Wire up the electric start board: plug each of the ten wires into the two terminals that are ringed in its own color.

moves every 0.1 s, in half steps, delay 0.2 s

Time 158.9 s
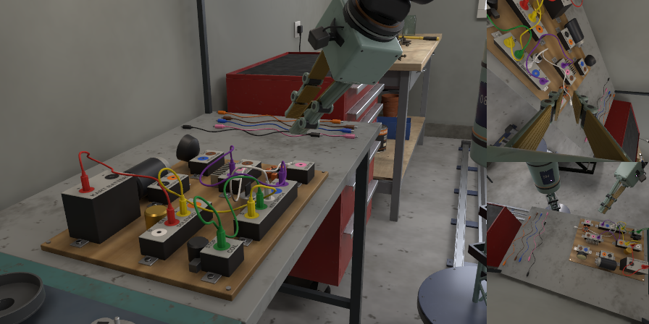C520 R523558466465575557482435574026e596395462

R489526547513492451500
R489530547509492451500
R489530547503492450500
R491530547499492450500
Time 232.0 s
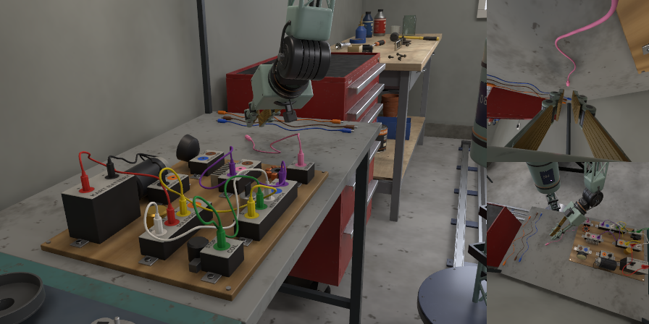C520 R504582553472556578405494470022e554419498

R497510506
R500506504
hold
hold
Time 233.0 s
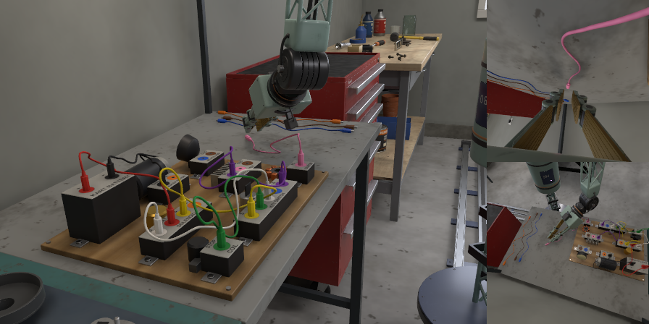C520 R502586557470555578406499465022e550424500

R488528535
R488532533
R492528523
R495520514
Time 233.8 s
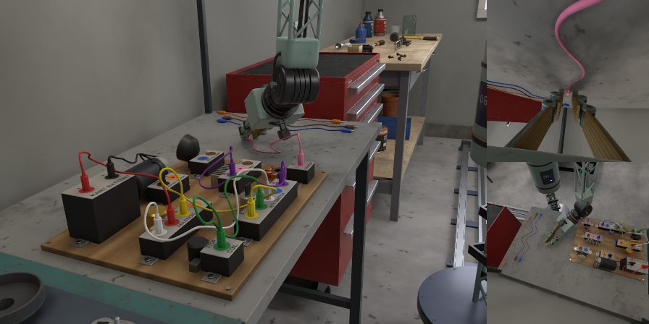C520 R499595565470554579406499465022e544433506

R500500502502500500478
hold
hold
hold
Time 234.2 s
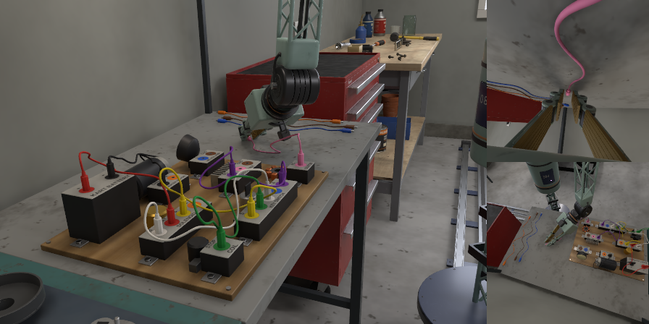C520 R499595566470554579406500465022e544433506

hold
hold
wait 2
R500488500
R500474496496500500500
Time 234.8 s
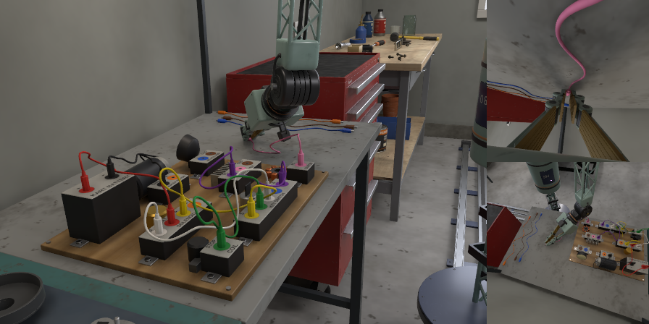C520 R499595566470553579406500465011e544434505

R499454486485504494500
R497438474471508489500
R494434459459512486500
R491438449451514485500
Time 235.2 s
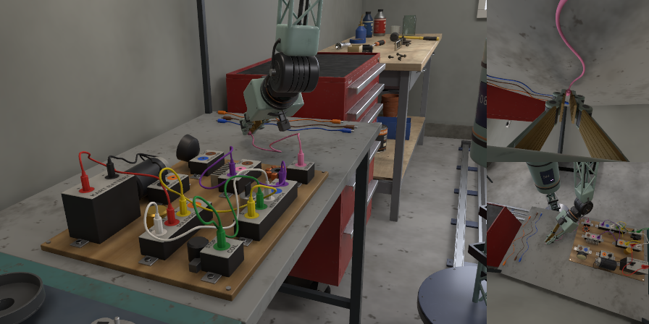C520 R499589564472558576406499466011e546427507

R490446445449514485500
R490452447449514487500
R489460451453512489500
R489464455455512491500
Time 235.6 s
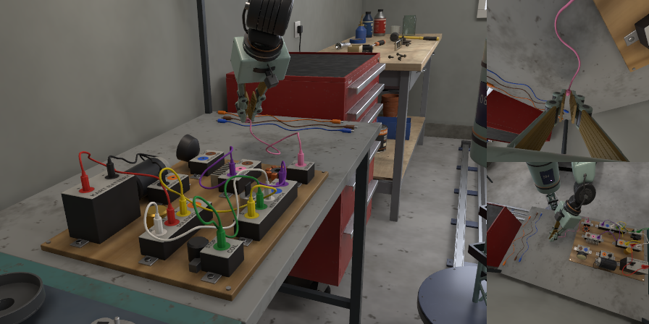C520 R498576553485581557403499475011e557403517

R492468457457512491500
R492470457458512494500
R494474457458512496500
R492474457458512496500
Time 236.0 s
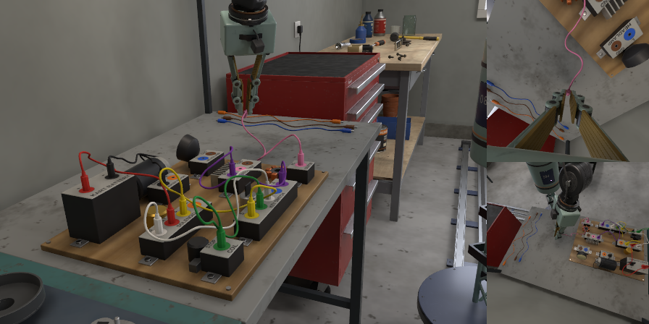C520 R496569544494594532401499484011e563390529

R495474455458514496500
R493476451458514498500
R496476447456516499500
R498476445456516499500
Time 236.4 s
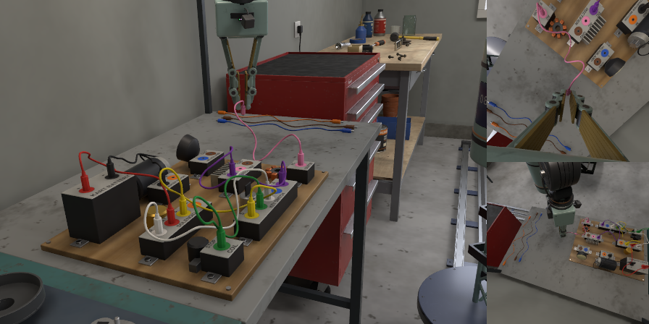C520 R495563535498600507400498493011e566385538

R498476439456516499500
R497476431458518502500
R498474425457520504500
R498474419461522506500
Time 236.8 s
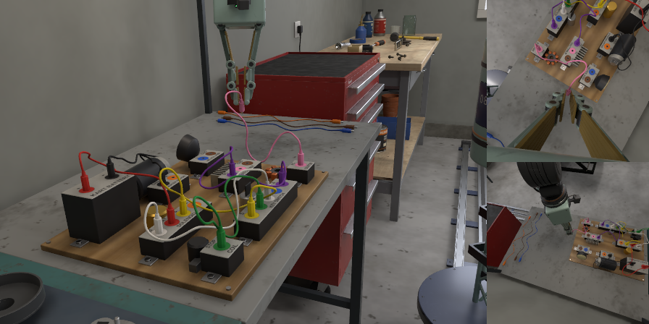C520 R495558523497598480400498505011e568382545

R499478411465522506500
R500484405469522507500
R502504406473522505500
R502522408479522506500
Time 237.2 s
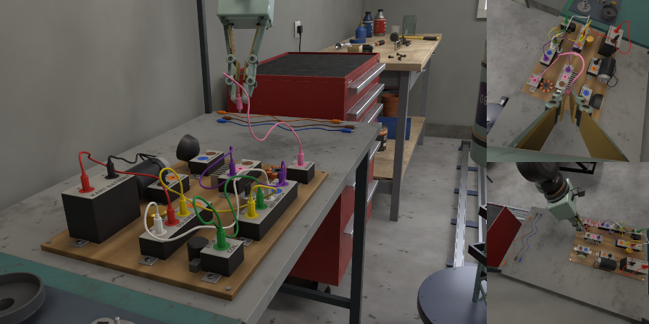C520 R495554506488591459402497522011e570379546

R500552426483522504500
R501580452490520503500
R500588478492516503500
R503578492496510504500
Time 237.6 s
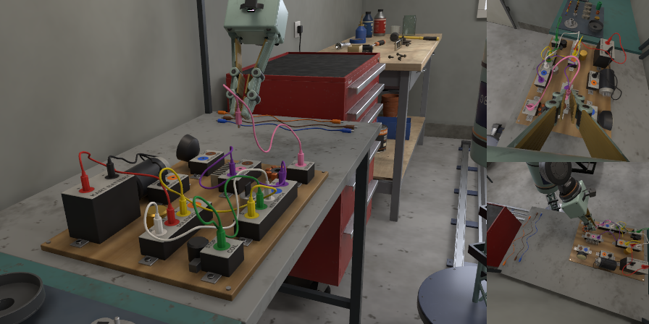C520 R495560489479585451407498537011e568383539

R502554500498506502500
R500536500
R500522500
R502510500
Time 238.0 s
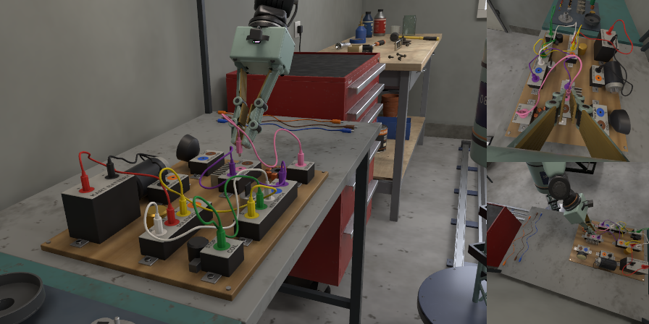C520 R495574487474583450410498543011e559394536

R502504500
R500502500
hold
hold
hold
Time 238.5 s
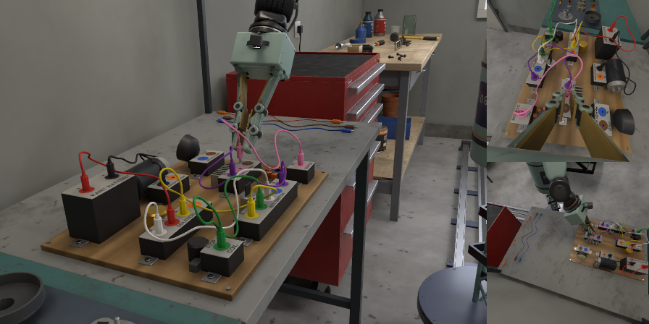C520 R495576487475583450410498543011e558396535

hold
R502510504
R503518506502500500500
R502518502
R500512498
R498506496
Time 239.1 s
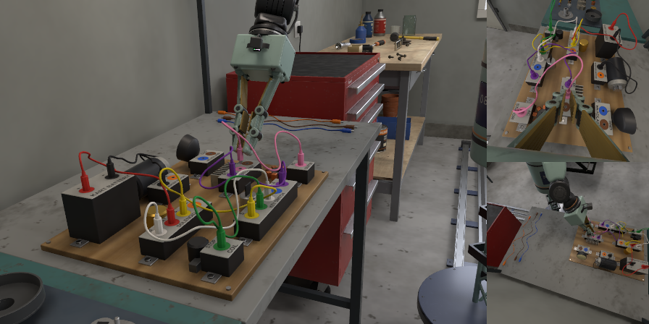C520 R495578488475583451410498543011e557397535

R496508496
R498508498
R500510500
R500514500
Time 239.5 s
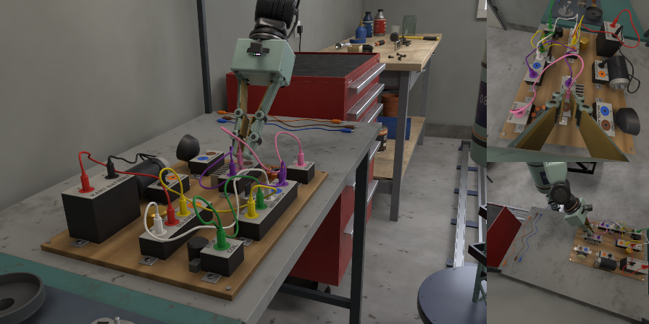C520 R495580487475583451410497543011e556399535

R500518500
R500518500
R500520500
R500522500
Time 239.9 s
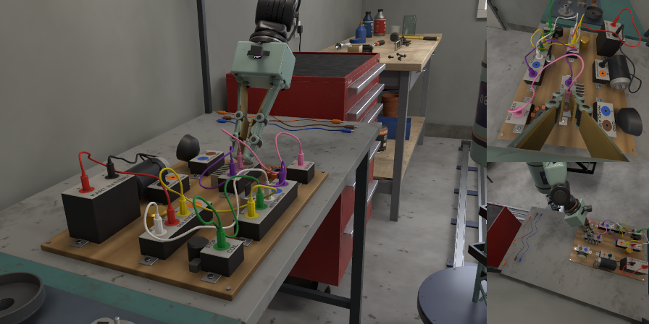C520 R495582487474583450410497543011e555400535

R500520500
hold
hold
R500512500
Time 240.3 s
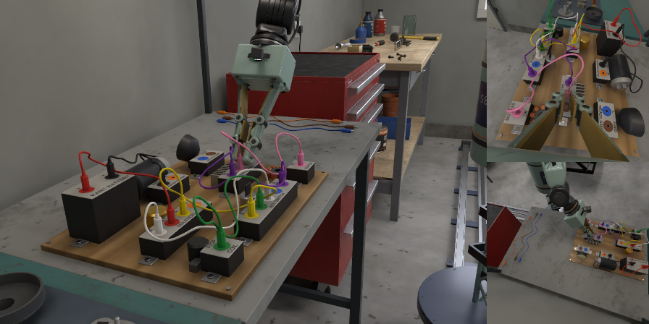C520 R495583487474582450410497543011e554401535

R500506500
R500504500
hold
hold
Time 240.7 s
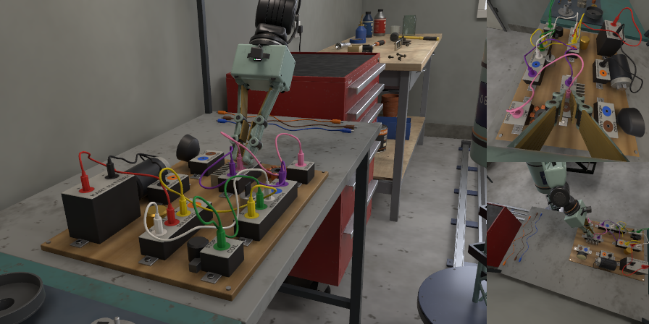C520 R495583487474583450410498543011e554401535

R500502500500500500511
R500500498
hold
hold
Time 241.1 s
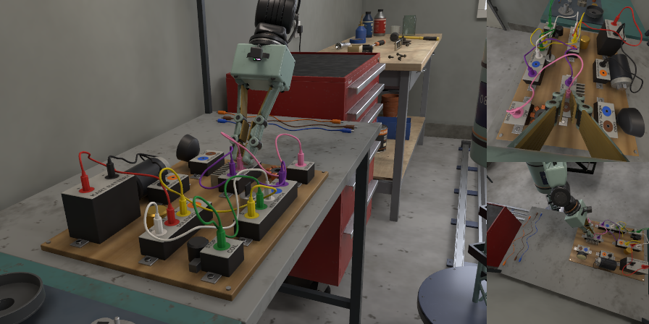C520 R495583487474583450410497543011e554401535

hold
hold
hold
hold
R501490506
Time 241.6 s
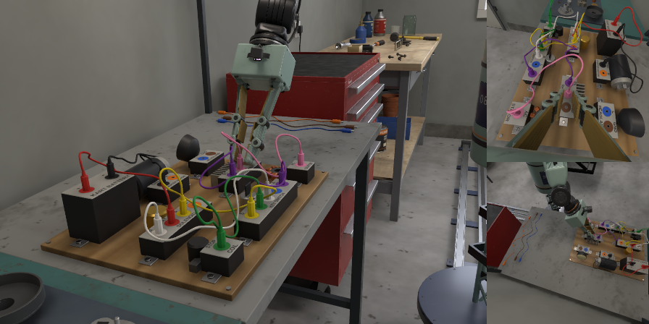C520 R495583487474583451410497543022e554401534

R507478513
R512456523
R519440532
R525420549497504494500
R535412564489508487500
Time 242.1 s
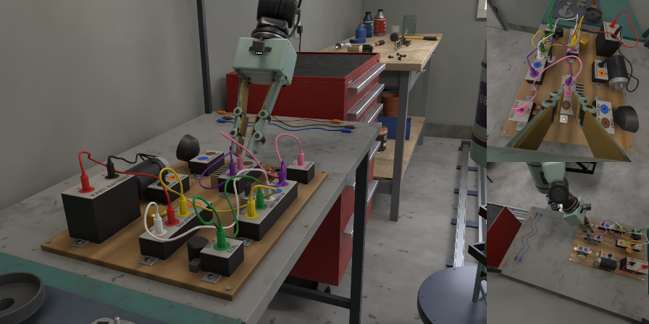C520 R496578489474583451410497543022e557397536

R544420581480514476500
R553440590475516467500
R555472592474518459500
R555496590477518455500
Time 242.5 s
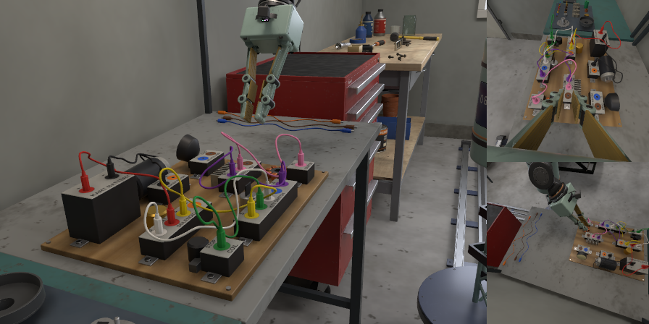C520 R503561502476581447413507549022e567383549

R553510586481516452500
R550514582485514452500
R548518577489514449500
R545520573493514449500
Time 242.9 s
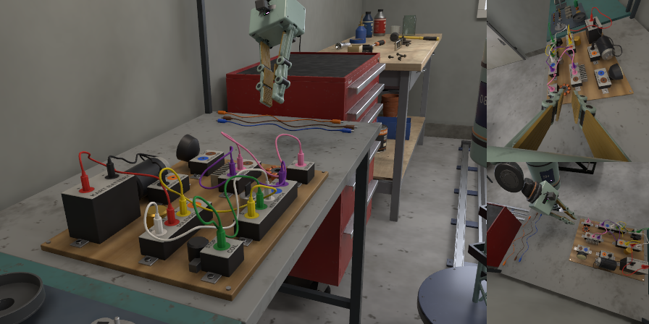C520 R514558520491577437427538557022e567384569

R543518569498512447500
R541518567501512448500
R537520564505510448500
R538520562509510449500
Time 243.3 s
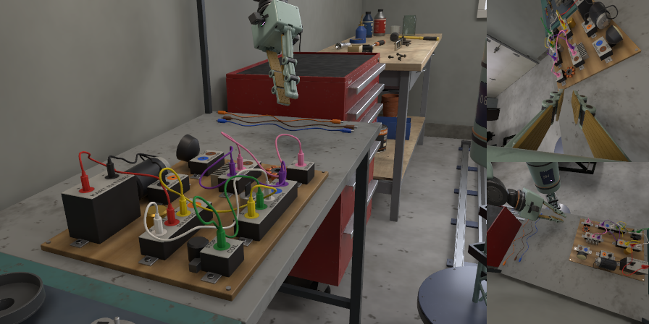C520 R524561536509573432451563561022e562391583

R536520560513510449500
R536520558517510452500
R536522558519508452500
R536522556521508452500
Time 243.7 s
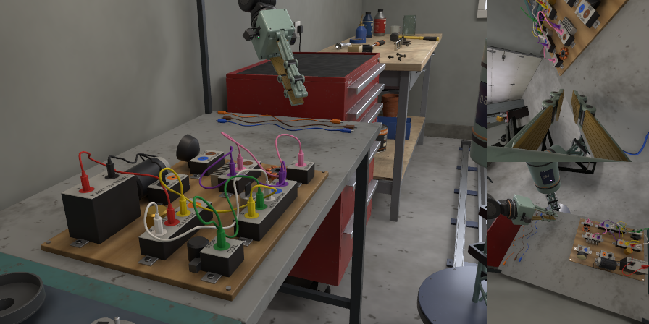C520 R531564549529569434482572567022e558400591

R536524556525508452500
R537522554529506455500
R537524554531506457500
R536526556532506459500
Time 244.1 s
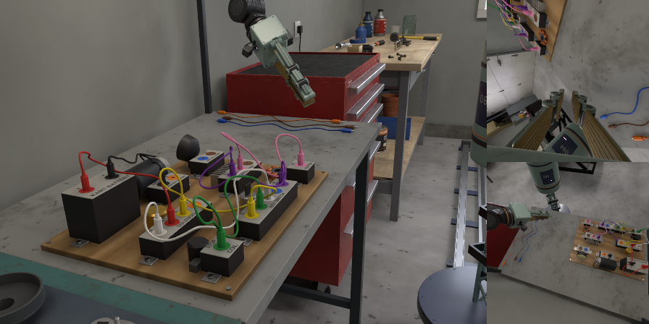C520 R539568561546566440510563577022e553409595

R538528556534506459500
R538532556536504462500
R538536556536504464500
R541540553538504466500
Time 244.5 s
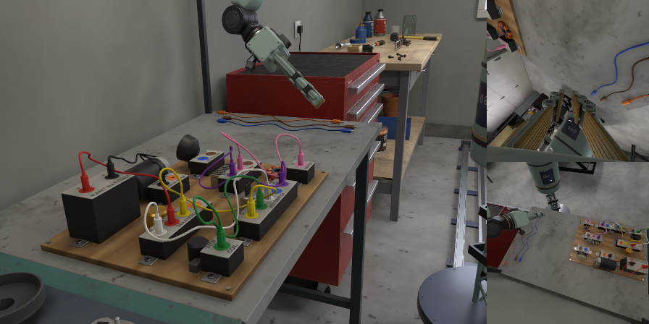C520 R547573572562561451530539587022e549418597

R538542540533502471500
R531538525526500479500
R523530510517498488500
R514522501
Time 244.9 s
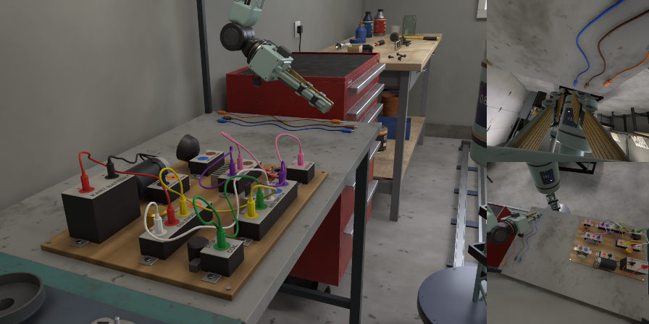C520 R554581582573556462541509591022e544429599

R508514497
hold
hold
hold
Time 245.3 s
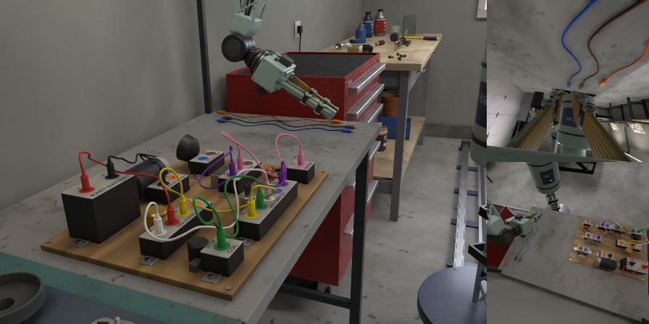C520 R558586584577554466540500591022e542433598

hold
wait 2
R506506497
R515512494
R525522489500502500500
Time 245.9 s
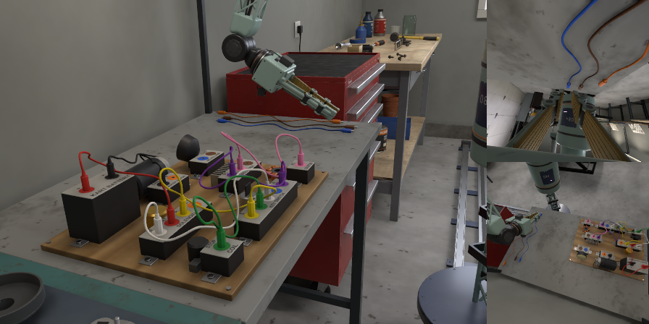C520 R558586584577555466540500592022e542433598

R532528487
R531532489500502500500
R523530490500502500500
R513522493
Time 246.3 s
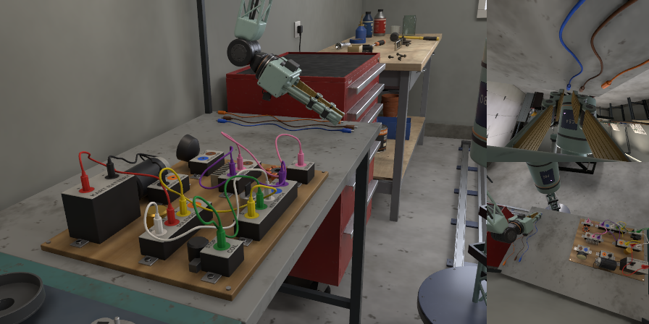C520 R563590582577554466541500591022e541435598

R507512495
R504506498500500500500
hold
R500502500
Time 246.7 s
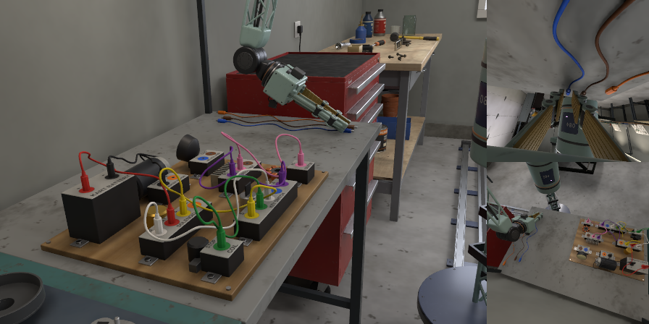C520 R566595580577554465541500591022e540438598

R500500498500500500478
hold
R500500500
hold
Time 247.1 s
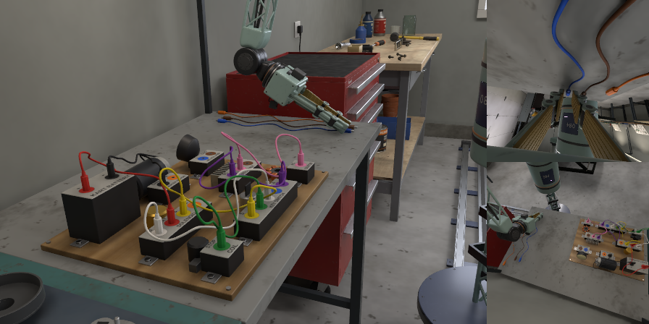C520 R567595580577554465541500591022e540438598

hold
hold
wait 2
R500488500
R498476496502500500500
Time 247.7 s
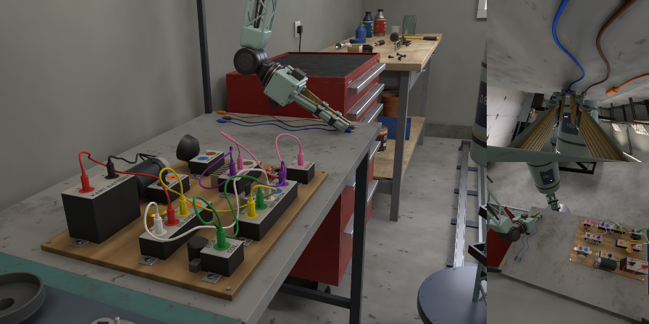C520 R567595580577554465541500591011e540438598

R488458477510496501500
R477448451520490500500
R464446426530486499500
R459452411536484500500
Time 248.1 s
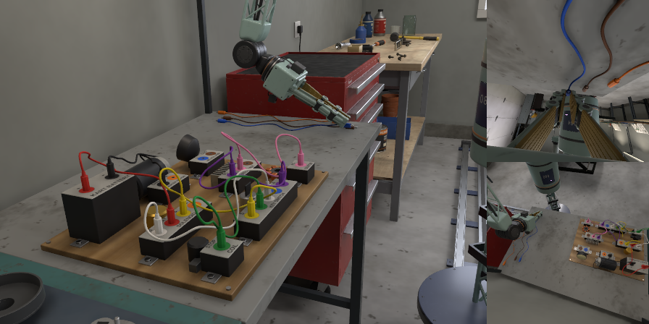C520 R565589577577556468541497591011e541433596

R456456405538484502500
R456460403538484506500
R458462403537484510500
R460462403537484514500
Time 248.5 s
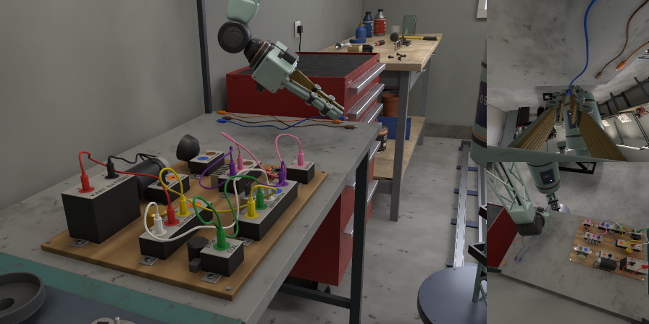C520 R556579559578562493530472591011e541421566

R462462401538484518500
R462462401538484524500
R462462399535484528500
R463460397533484532500
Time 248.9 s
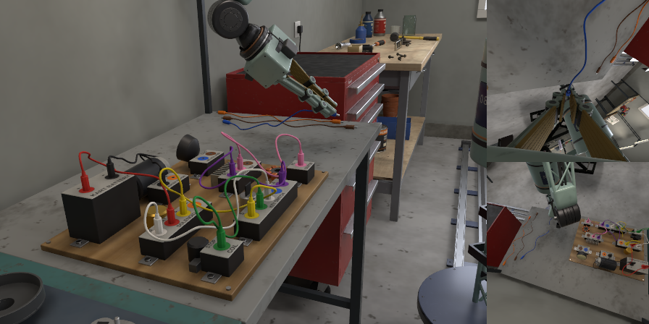C520 R548571538570569521524450583011e547412535

R465460398530484535500
R467460396526484539500
R467462396522484543500
R465462398517484546500
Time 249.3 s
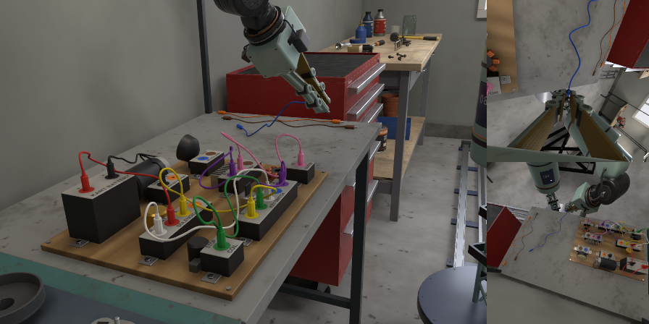C520 R540563517549575545529438573011e560403507

R467464398513484548500
R467468396507482549500
R465474394501482550500
R461482393493482550500
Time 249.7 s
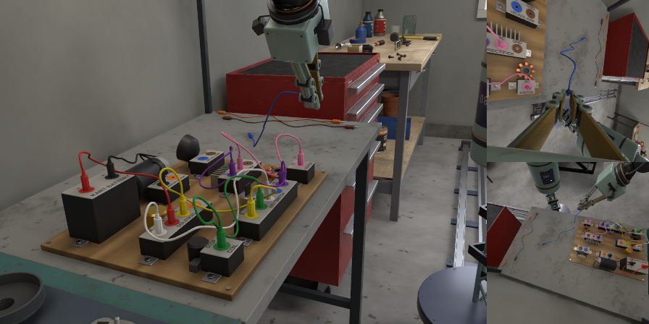C520 R533555495518579558541440569011e576395487

R457490391487482549500
R454496386479482546500
R452502384473482541500
R451524390470482537500
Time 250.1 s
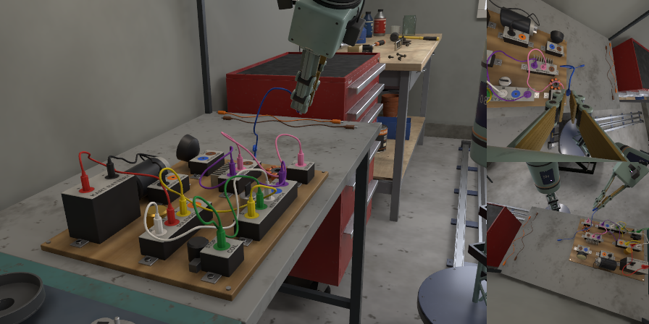C520 R525551472483582555550459576011e591389474

R454552407469482531500
R466580438469484523500
R483592472472486517500
R496584496479488510500
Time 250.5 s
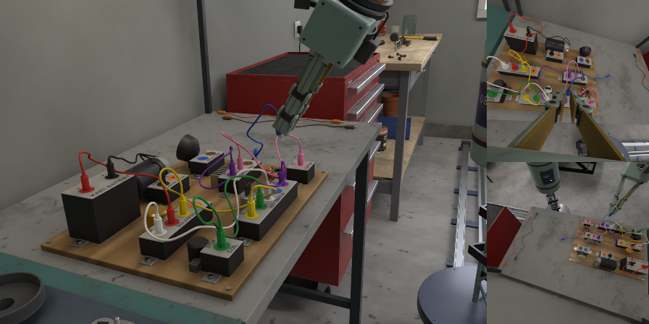C520 R515558451458583537548486586011e598389467

R502566504485492504500
R501544508
R501530506
R500516504
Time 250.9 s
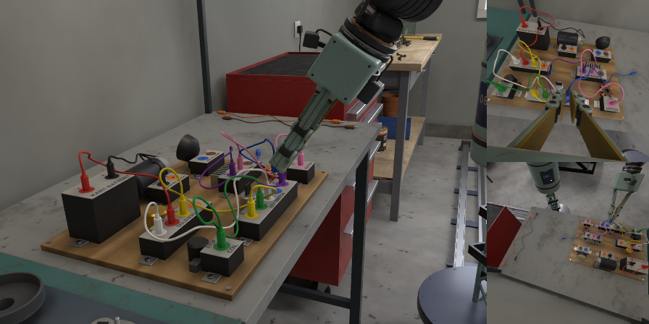C520 R514573448450583523543500590011e593396464

R500506502
hold
hold
hold
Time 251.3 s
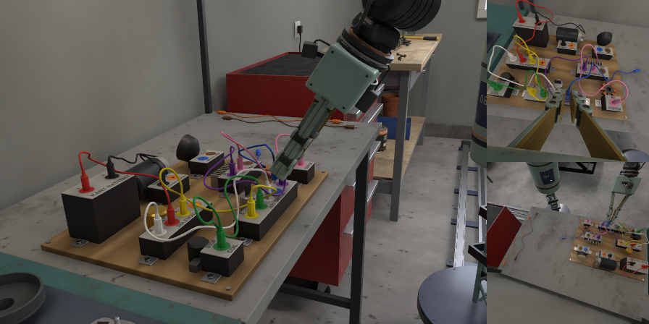C520 R514576449451584523543501590011e591398463

hold
hold
hold
R502510496500500502500
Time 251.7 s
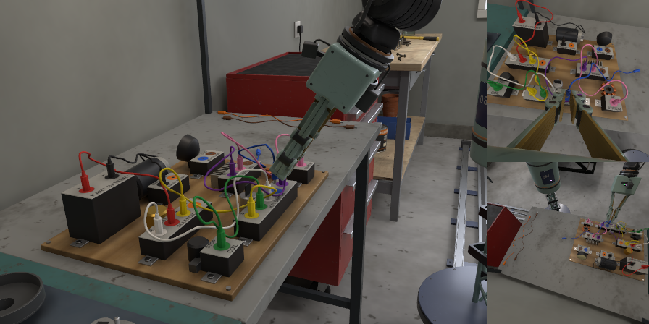C520 R514576449451584523543501590011e591398463

R507520495
R502520496
R498514502
R496508504
R496508504
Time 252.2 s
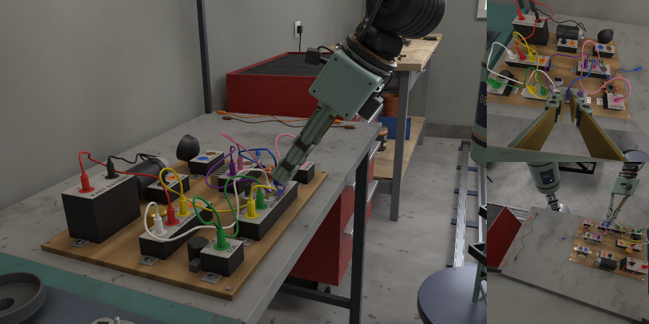C520 R515579448450583523543501590011e591400461

R498508502
R500512500
R500514500
R500518500
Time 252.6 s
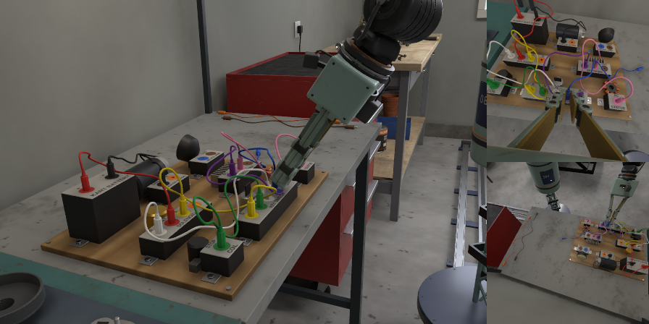C520 R514580449450583523543501590011e590401461

R500520500
R498522500
R498526500
R498526500
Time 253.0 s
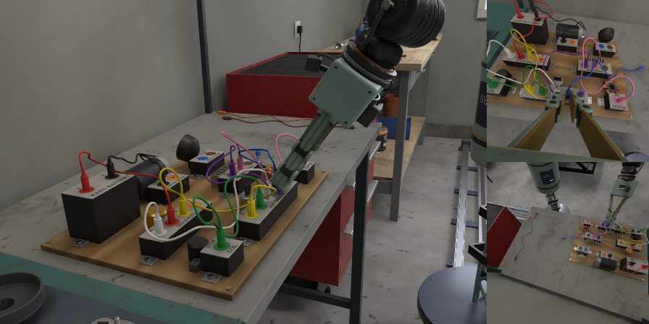C520 R515582449449582524543501590011e590403460

hold
hold
R500514500
R500506500
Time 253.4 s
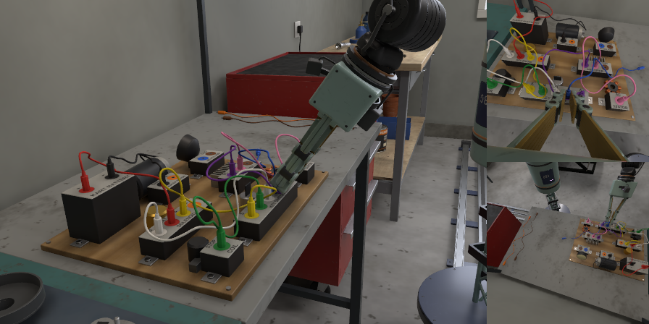C520 R514583449448582524543501590011e590404459

hold
R500506500
R500506500
hold
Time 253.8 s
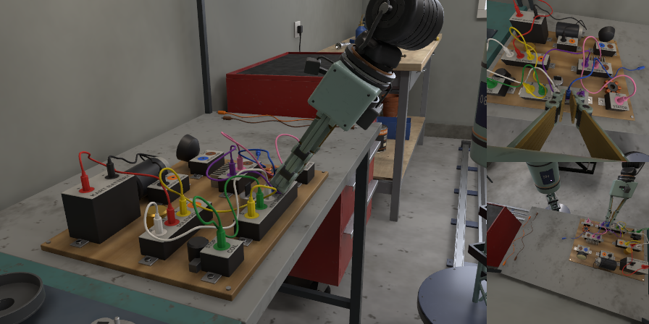C520 R514583449449583524543501590011e589403460

R500506500500500498510
R500504498
R500502498
R498500500
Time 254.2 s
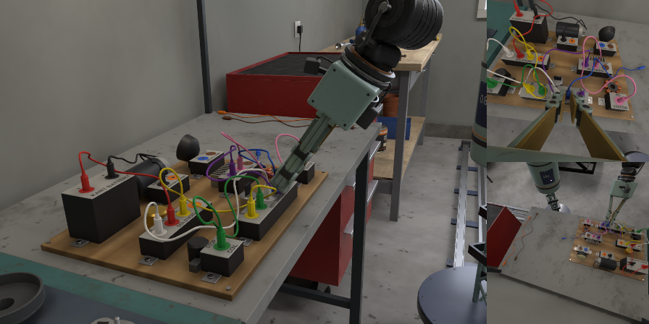C520 R514583449449583524543501590011e589403460

hold
hold
hold
hold
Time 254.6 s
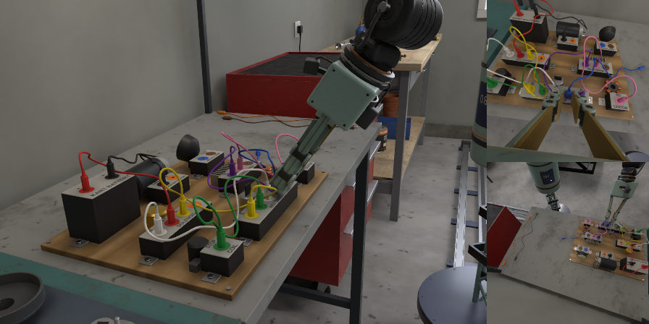C520 R514583449450583524543501590021e589403460

hold
R506490497
R515478494
R528456487
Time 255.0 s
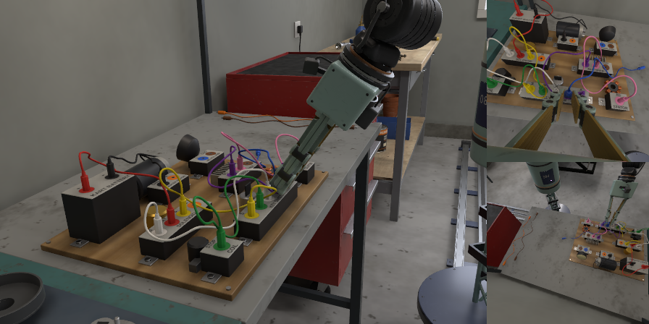C520 R514583449450583524543501590021e589403460

R538438484502498500500
R548420481510492497500
R550414485523484494500
R534424506533476489500
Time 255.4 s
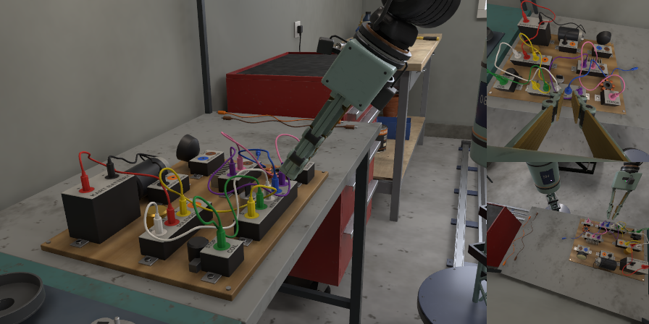C520 R521572446449583523542500591021e595396461

R513442532540474486500
R490466555542472484500
R481486566542472482500
R478498570542474480500
